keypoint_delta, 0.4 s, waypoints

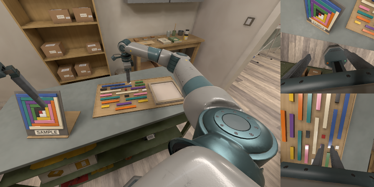R -93 494 665, 0 100 -1, -19 1 98, 23. L -375 258 176, 0 100 0, 77 0 64, 128. Base. Head -40 44. Camera 1441, 0 70 72, 100 0 0

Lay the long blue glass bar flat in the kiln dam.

R360532523500501503500500503 L499500499501500501501501501
